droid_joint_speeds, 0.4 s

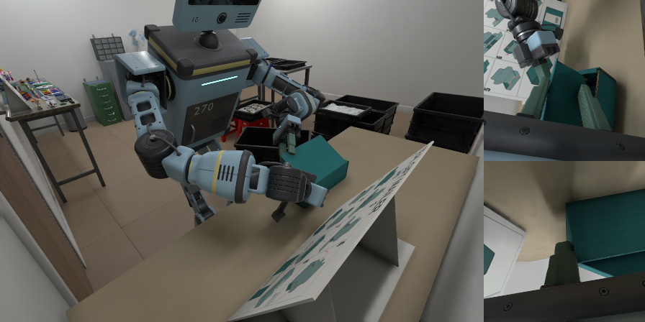R joints 100 26 -76 59 -57 65 -75, 632 -67 52, -4 80 -60, -100 -5 0, 0. L joints 85 33 -73 122 -155 49 -21, 508 -34 115, 58 -70 -43, -58 2 -82, 41. Torso joints 377. Base. Camera 886 -575 478, -64 59 -50, 70 71 -5

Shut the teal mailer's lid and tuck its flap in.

[0.00, 0.00, 0.00, 0.00, 0.00, 0.00, 0.00, 1.00, -0.05, 0.01, -0.01, 0.01, 0.05, 0.02, 0.02, 0.68, 0.000, 0.000, 0.000, 0.000]
